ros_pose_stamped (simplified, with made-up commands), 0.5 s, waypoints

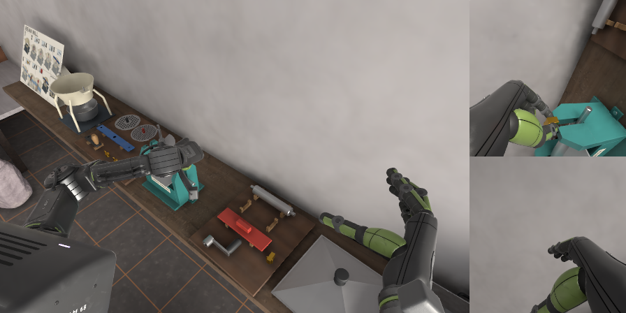R 435 -161 487, 38 90 -19, 91 -34 22, 96, tips 15 -12 123, 21 106 124, 4 106 125, -13 107 122, -28 104 102. L 492 357 174, 6 59 -80, -100 6 -3, 0, tips 15 -37 124, 16 -59 125, 7 -45 63, -10 -43 56, -22 -42 50. Camera 116 -229 837, 52 51 -68, 68 -73 -3
right_pose: {position: {x: 0.4346, y: -0.1609, z: 0.4873}, orientation: {x: -0.592, y: -0.497, z: -0.566, w: 0.287}}
right_gripper: {position: 0.0960}
right_thumb: {thumb_x: 0.0149, thumb_y: -0.0120, thumb_z: 0.1231}
right_index: {index_x: 0.0211, index_y: 0.1056, index_z: 0.1242}
right_middle: {middle_x: 0.0039, middle_y: 0.1063, middle_z: 0.1253}
right_ring: {ring_x: -0.0125, ring_y: 0.1067, ring_z: 0.1216}
right_little: {little_x: -0.0281, little_y: 0.1043, little_z: 0.1022}
left_pose: {position: {x: 0.4916, y: 0.3573, z: 0.1741}, orientation: {x: -0.656, y: 0.687, z: 0.204, w: 0.238}}
left_gripper: {position: 0.0000}
left_thumb: {thumb_x: 0.0155, thumb_y: -0.0375, thumb_z: 0.1241}
left_index: {index_x: 0.0157, index_y: -0.0594, index_z: 0.1254}
left_middle: {middle_x: 0.0070, middle_y: -0.0452, middle_z: 0.0629}
left_ring: {ring_x: -0.0104, ring_y: -0.0430, ring_z: 0.0561}
left_little: {little_x: -0.0221, little_y: -0.0419, little_z: 0.0505}

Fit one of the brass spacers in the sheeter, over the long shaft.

right_pose: {position: {x: 0.4347, y: -0.1608, z: 0.4872}, orientation: {x: -0.591, y: -0.497, z: -0.567, w: 0.287}}
left_pose: {position: {x: 0.4915, y: 0.3571, z: 0.1613}, orientation: {x: -0.656, y: 0.687, z: 0.203, w: 0.237}}
left_thumb: {thumb_x: 0.0168, thumb_y: -0.0493, thumb_z: 0.1202}
left_index: {index_x: 0.0175, index_y: -0.0472, index_z: 0.1207}
left_middle: {middle_x: 0.0069, middle_y: -0.0448, middle_z: 0.0631}
left_ring: {ring_x: -0.0107, ring_y: -0.0425, ring_z: 0.0558}
left_little: {little_x: -0.0216, little_y: -0.0414, little_z: 0.0512}
